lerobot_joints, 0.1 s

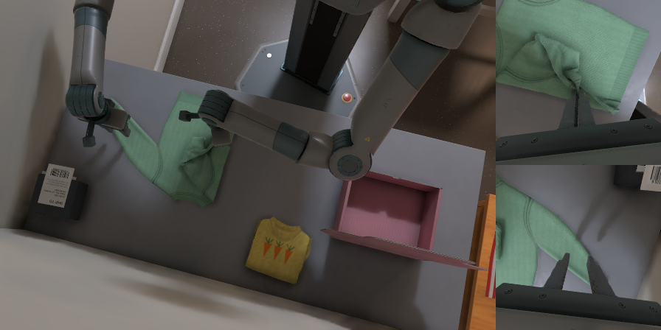R joints 39 42 -46 90 54 -94 17, 604 -351 53, 0 0 -100, 27 -96 0, 40. L joints 46 5 -78 96 -133 100 31, 459 -82 37, 0 0 -100, -78 -63 0, 4. Torso joints 840. Base. Camera 692 144 1245, -16 -9 -98, -51 86 0
{"right_j1.pos": 39.2, "right_j2.pos": 41.6, "right_j3.pos": -45.6, "right_j4.pos": 89.8, "right_j5.pos": 54.2, "right_j6.pos": -94.0, "right_j7.pos": 16.7, "right_grip.pos": 31, "left_j1.pos": 46.3, "left_j2.pos": 5.5, "left_j3.pos": -77.7, "left_j4.pos": 96.3, "left_j5.pos": -133.3, "left_j6.pos": 99.6, "left_j7.pos": 31.0, "left_grip.pos": 3, "t1.pos": 840.1, "forward.pos": 0.0, "left.pos": 0.0, "turn_left.pos": 0.0}

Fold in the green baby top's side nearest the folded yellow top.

{"right_j1.pos": 39.2, "right_j2.pos": 41.6, "right_j3.pos": -45.6, "right_j4.pos": 89.8, "right_j5.pos": 54.2, "right_j6.pos": -94.0, "right_j7.pos": 16.7, "right_grip.pos": 31, "left_j1.pos": 45.7, "left_j2.pos": 4.1, "left_j3.pos": -78.7, "left_j4.pos": 95.6, "left_j5.pos": -134.2, "left_j6.pos": 98.8, "left_j7.pos": 39.6, "left_grip.pos": 3, "t1.pos": 840.1, "forward.pos": 0.1, "left.pos": 0.2, "turn_left.pos": 0.0}
